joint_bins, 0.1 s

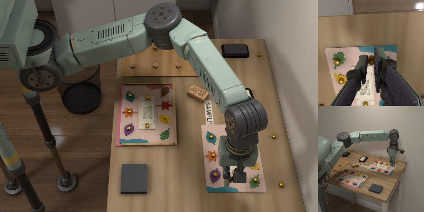R joints -13 106 89 81 75 93 24, 734 -284 72, 2 -1 -100, -100 5 -2, 10. Torso joints 568. Base. Camera 547 -791 1016, 0 61 -79, 100 0 0

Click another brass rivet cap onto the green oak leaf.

112 129 123 150 125 126 121 0 128 128 128 128
